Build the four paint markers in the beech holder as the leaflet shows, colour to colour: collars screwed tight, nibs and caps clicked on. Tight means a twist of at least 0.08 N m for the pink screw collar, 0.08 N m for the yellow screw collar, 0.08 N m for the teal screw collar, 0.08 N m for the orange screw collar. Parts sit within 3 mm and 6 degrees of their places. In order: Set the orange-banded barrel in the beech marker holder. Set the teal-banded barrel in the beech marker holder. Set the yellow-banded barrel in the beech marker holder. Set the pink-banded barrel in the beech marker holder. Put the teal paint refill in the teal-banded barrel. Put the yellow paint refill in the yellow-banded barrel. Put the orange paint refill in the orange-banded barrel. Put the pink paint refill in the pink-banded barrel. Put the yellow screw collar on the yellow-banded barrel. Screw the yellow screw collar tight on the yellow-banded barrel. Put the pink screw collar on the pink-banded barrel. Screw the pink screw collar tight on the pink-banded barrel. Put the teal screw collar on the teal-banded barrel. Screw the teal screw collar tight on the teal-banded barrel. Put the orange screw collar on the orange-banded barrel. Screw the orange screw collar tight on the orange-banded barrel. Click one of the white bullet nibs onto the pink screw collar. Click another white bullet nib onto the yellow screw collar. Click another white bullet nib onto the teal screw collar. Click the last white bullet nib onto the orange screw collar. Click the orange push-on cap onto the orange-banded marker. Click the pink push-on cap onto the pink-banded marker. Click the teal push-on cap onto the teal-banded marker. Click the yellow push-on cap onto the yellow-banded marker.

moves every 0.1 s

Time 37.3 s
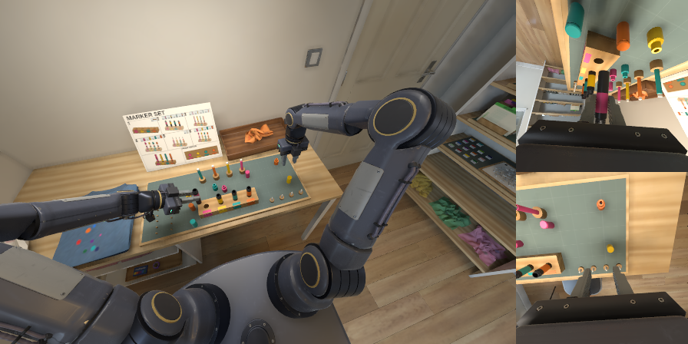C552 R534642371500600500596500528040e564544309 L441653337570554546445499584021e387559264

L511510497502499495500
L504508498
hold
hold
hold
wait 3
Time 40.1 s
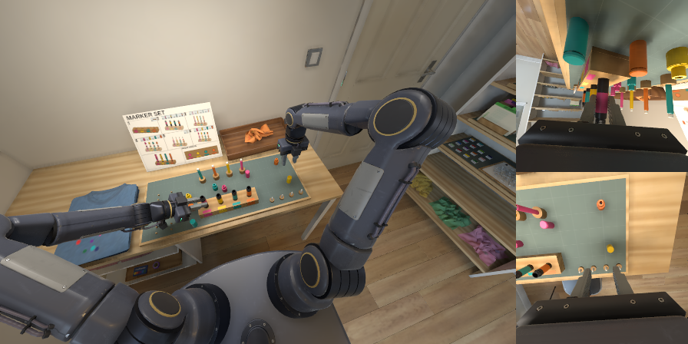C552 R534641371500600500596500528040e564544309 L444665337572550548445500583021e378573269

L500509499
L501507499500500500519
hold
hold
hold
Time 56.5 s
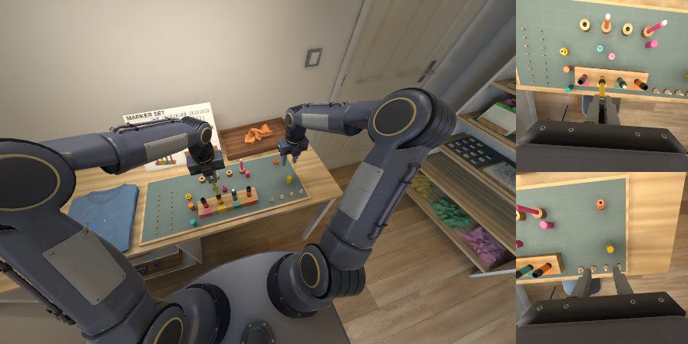C552 R534642371500600500596500528040e564544309 L458633341500600500596500528009e427540277

L500507499
L500506498
L500505498
L499503499
hold
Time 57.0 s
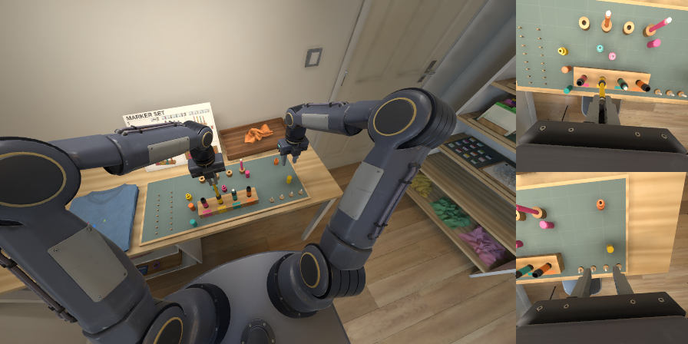C552 R534642371500600500596500528040e564544309 L458636341500600500596500528009e428541278

hold
hold
L500505499
L500513499
L500523499
L500528499
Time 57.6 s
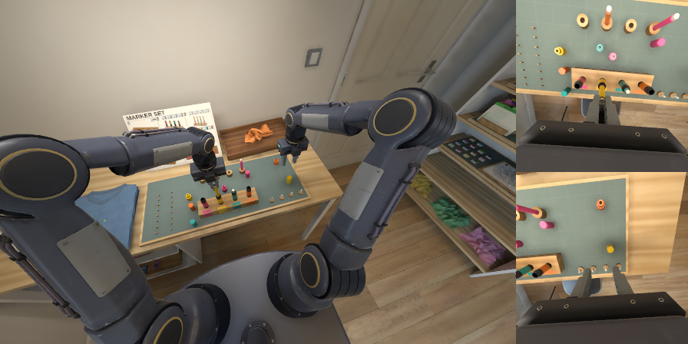C552 R534642371500600500596500528040e564544309 L458641341500600500596500528009e428542281

L500531499
L500530498
L500525498
L500518499
L499512499
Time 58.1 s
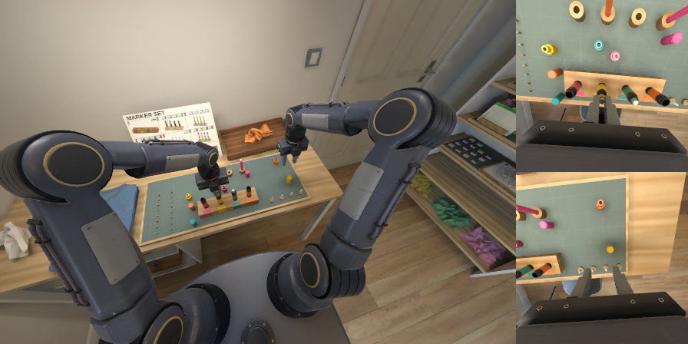C552 R534642371500600500596500528040e564544309 L459656341500600500596500528009e430547288

L499507499500500500521
L499503499
hold
hold
hold
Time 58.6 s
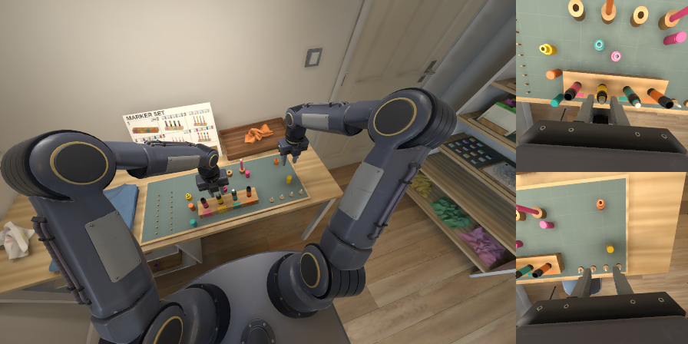C552 R534642371500600500596500528040e564544309 L458657341500600500596500528030e430548289

hold
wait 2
L500492498
L499484500
L497479510
L493479522
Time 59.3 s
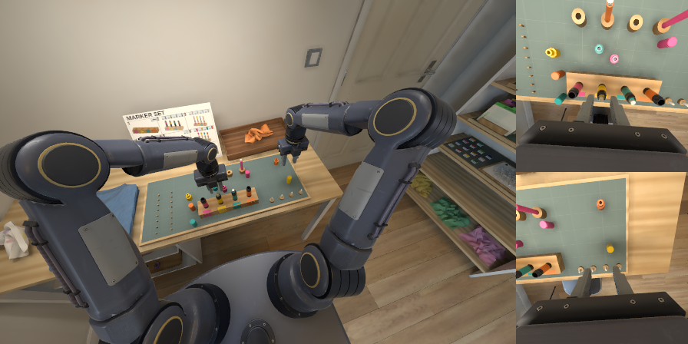C552 R534642371500600500596500528040e564544309 L458652343500600500596500528030e429546287

L487485538
L483493550
L482501557
L482506556
L483509551
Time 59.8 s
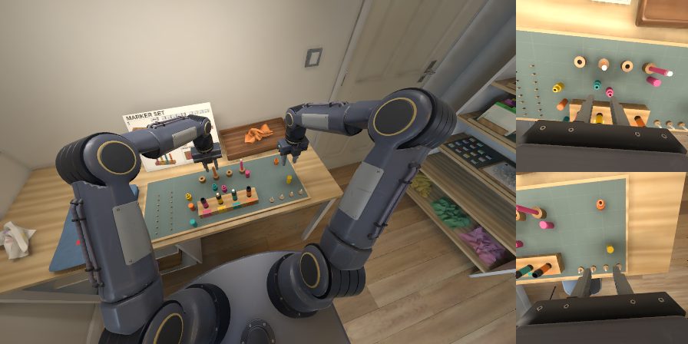C552 R534642371500600500596500528040e564544309 L449650371500600499596500528030e430558300

L486511540
L491512526
L495511514
L498506505
hold
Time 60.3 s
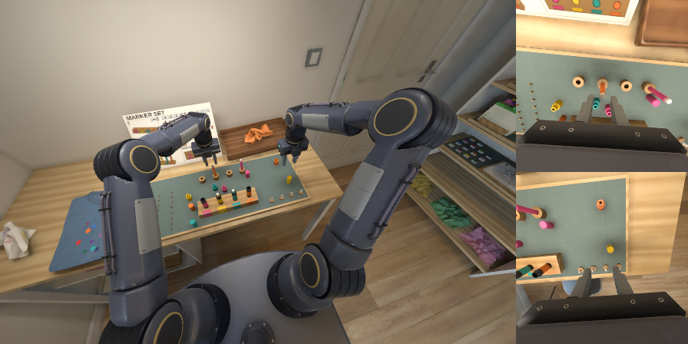C552 R534642370500600500596500528040e564544308 L446655381500600500596500528030e431570309

hold
hold
L501506500
L501512500e497509505
L500514499
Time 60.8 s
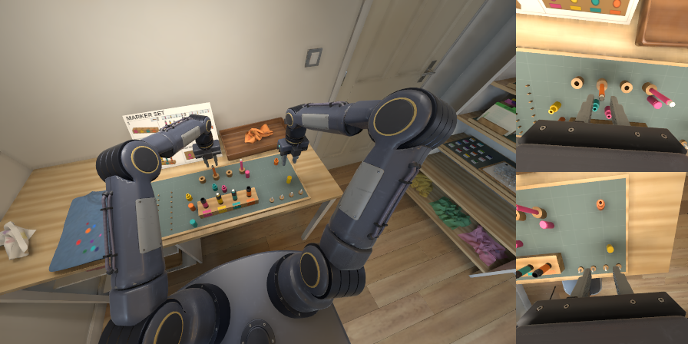C552 R534642370500600500596500528040e564544309 L446658382500600500596500528030e431571309

L500510499500500499478
L500506499
L500502499
hold
hold
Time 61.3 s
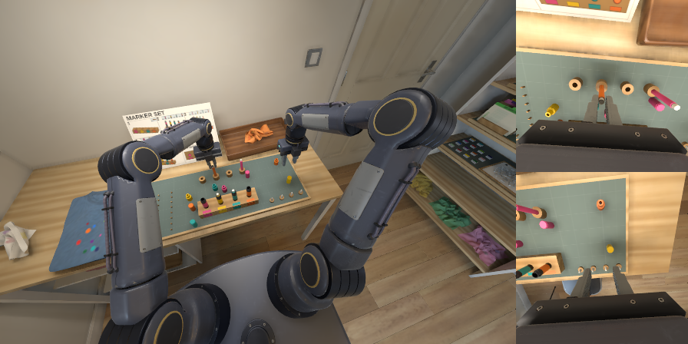C552 R534642370500600500596500528040e564544309 L446661382500600500596500528010e430573310

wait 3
L500499499500500500497
hold
hold
L500491499
L499482499
L499472499
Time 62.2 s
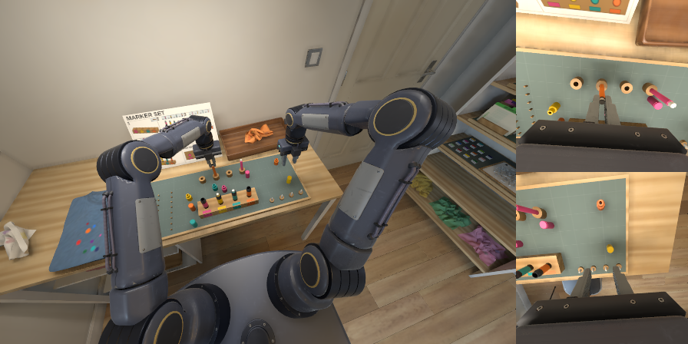C552 R534642370500600500596500528040e564544309 L446659382500600500596500528009e431572309

L501466497
L507463493
L516464488
L529467479
L540470470
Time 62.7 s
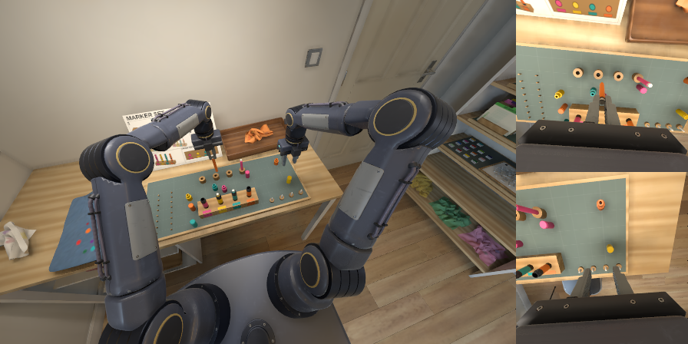C552 R534642370500600500596500528040e564544309 L453640377500600500596500528009e433562303

L547475464
L548480464
L550483463
L549487464499500500500
L546491466
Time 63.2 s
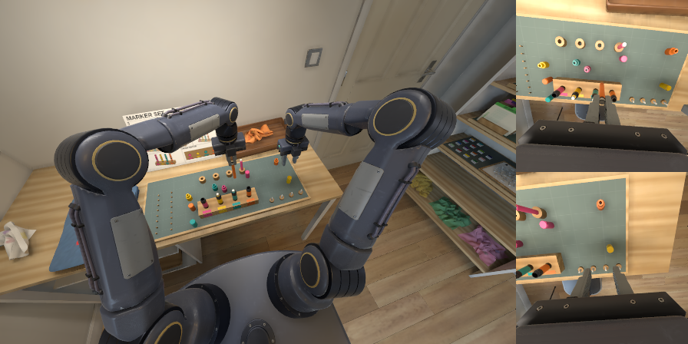C552 R534642371500600500596500528040e564544309 L478630359500600500596500528009e441549293

L538497471
L525503480
L514506488
L505504495
hold
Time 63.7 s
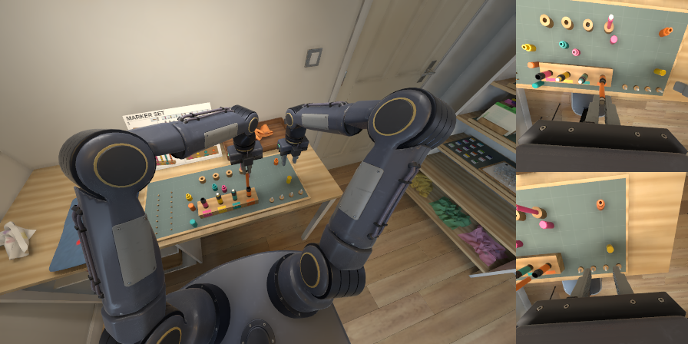C552 R534642371500600500596500528040e564544309 L490631350500600499596500528009e446547290

hold
hold
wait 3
L500504499
L500509500
L500510500
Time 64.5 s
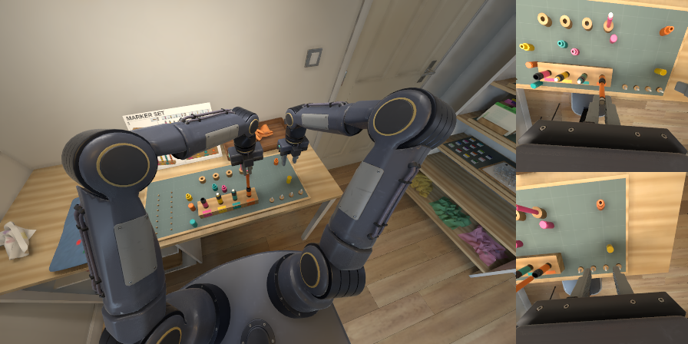C552 R534642371500600500596500528040e564544309 L490633350500600499596500528009e447548291

L499507500
L499505499
L499505498
hold
L499501499
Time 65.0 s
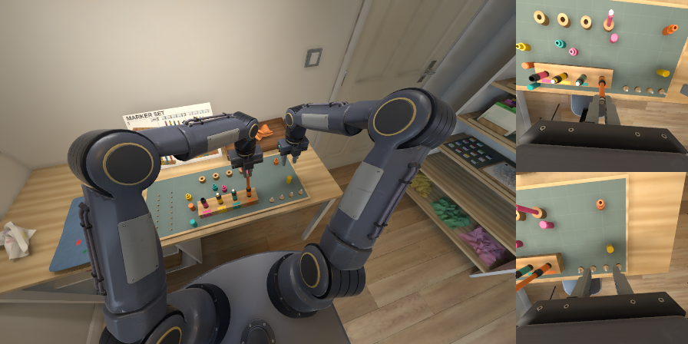C552 R534642371500600500596500528040e564544309 L490636350500600499596500528009e447548292

hold
hold
L500506499
L500513499
L499522498
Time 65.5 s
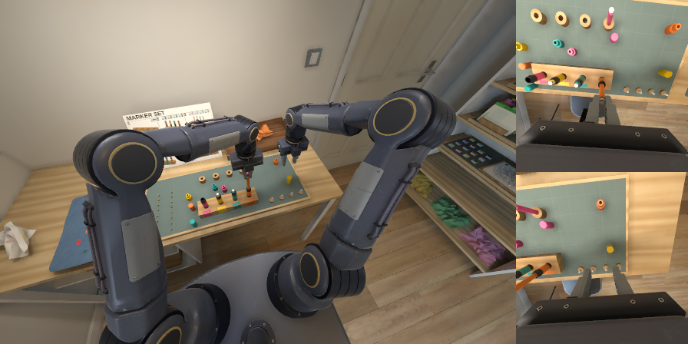C552 R534642371500600500596500528040e564544309 L490640351500600499596500528009e447549293

L499528499
L499531499e500512512
L499530498
L499524498
L500518499
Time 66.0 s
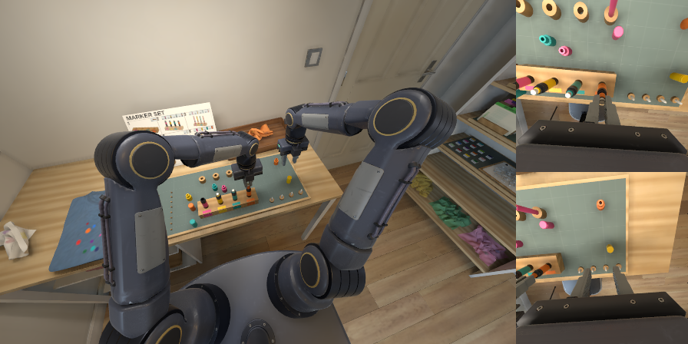C552 R534642371500600500596500528040e564544309 L490655350500600499596500528009e448554298

L500512499
L500507499501500499521
L499502499
L499500499500500500500
hold
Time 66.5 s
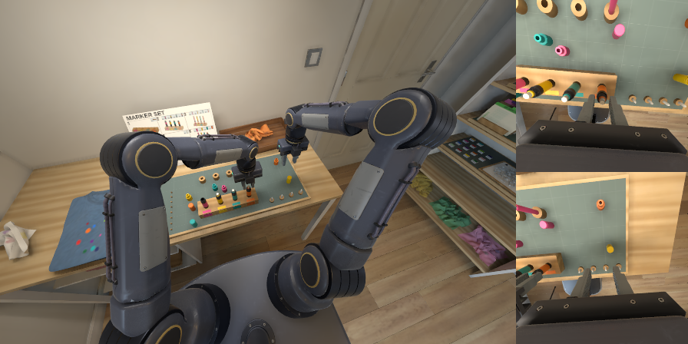C552 R534642371500600500596500528040e564544309 L490658350500600499596500528030e449556300

hold
hold
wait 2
R493500501500500500490 L499491499500500500510
R485502504 L497483498
R471504509 L488478496
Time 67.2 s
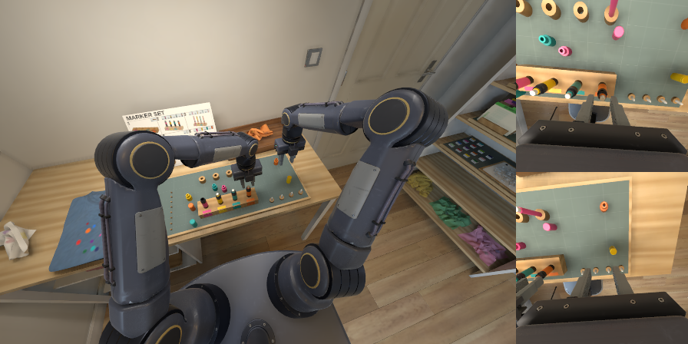C552 R531642372500600500596500528040e562545311 L490654350500600499596500528030e448554298

R459505514 L475479493
R450506517 L457482490
R446506519 L445487487
R445507519 L440490486
R446508519 L439491485
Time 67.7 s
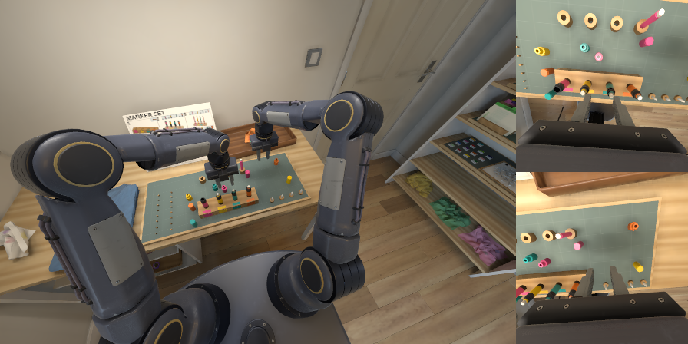C552 R504646382500600499596500528030e548553324 L465646345501600499596500528040e434546288

R447510518 L438493485
R448511518 L437494485
R455512515 L437496485
R466513511 L439496485
R478512507 L438496485
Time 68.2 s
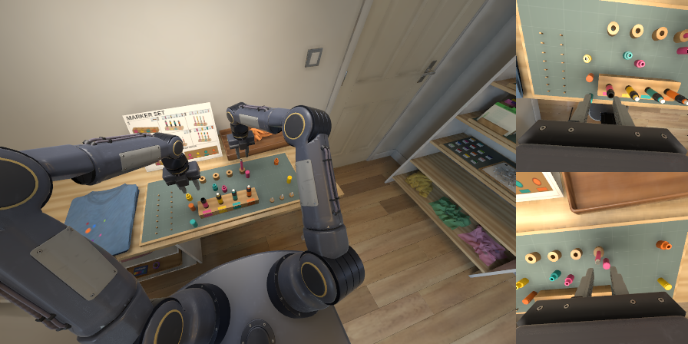C552 R482653390500600500596500528030e530566334 L433643338501600499596500528040e419542275

R489509504 L439496485501500501500
R497505501 L439497486
L439497486
L446497487
L456497489
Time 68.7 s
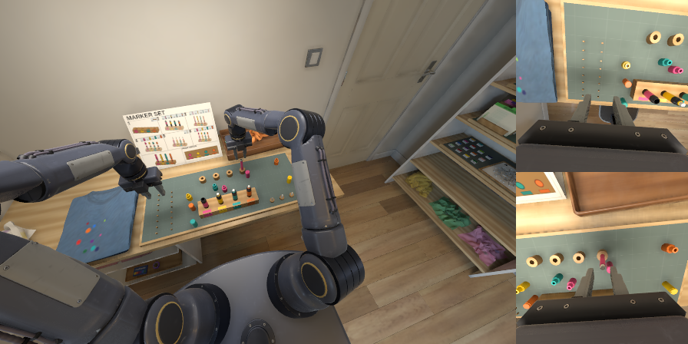C552 R480655391500600500596500528030e528568335 L405642332500600500596500528040e410542265

L468497492
L480498495
L492499497
L499499499
L501499499
hold
